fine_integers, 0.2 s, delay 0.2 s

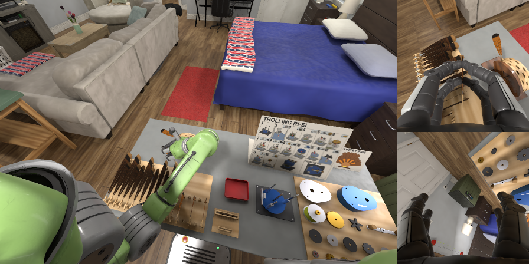R 180 -760 276, 11 -63 -77, 63 64 -44, 126, tips 18 -74 147, 18 74 147, -18 74 147, -18 -74 147. L 420 217 233, 18 68 -71, 90 -40 -15, 0, tips 19 4 145, 18 -7 145, -18 -6 145, -18 5 145. Base. Head 12 52. Camera 105 13 814, 60 13 -79, 21 -98 0
17958,-75997,27615,8536,25388,-8541,12610,1845,-7386,14666,1842,7372,14671,-1842,7372,14670,-1842,-7370,14671,42007,21723,23313,-21348,-12998,-7399,0,1894,382,14507,1842,-692,14545,-1842,-612,14536,-1842,477,14508,0,0,0,2084,9064

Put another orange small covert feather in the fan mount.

17992,-75998,27603,8539,25388,-8540,12610,1845,-7381,14669,1842,7362,14675,-1842,7362,14675,-1842,-7362,14675,46293,25659,24723,-18198,-14926,-8464,0,1871,-2629,12286,1842,3614,10946,-1842,3756,10865,-1842,-3698,11030,2,-11,-1,2069,9063
